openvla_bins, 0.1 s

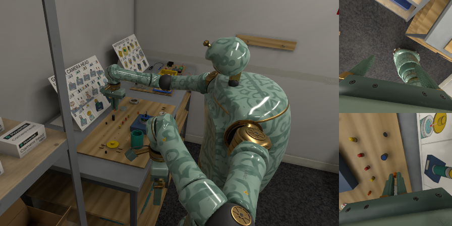R -307 -30 1347, -8 86 50, -96 -20 20, 8. L -36 224 741, -8 86 50, -1 -50 86, 110. Base. Camera 1586, 8 -86 -50

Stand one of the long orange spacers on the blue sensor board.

143 125 119 129 128 129 14 128 128 128 128 128 128 255 128 128 128
